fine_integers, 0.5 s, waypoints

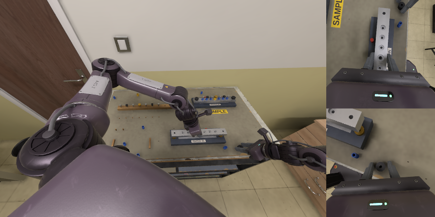R 549 -168 30, 22 45 -86, 90 -44 0, 41. L 466 55 83, 31 -40 -87, -78 -62 1, 36. Base. Head 36 50. Camera 120 45 624, 52 38 -77, 59 -81 0
54948,-16841,2967,-23662,-14811,-6356,4080,46643,5456,8280,25477,-12313,6792,3591,0,0,0,6283,8678

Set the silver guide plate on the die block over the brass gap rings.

54930,-16849,2992,-23671,-14816,-6355,4080,46602,5417,7299,25461,-12311,6836,2575,1,-6,1,6274,8682
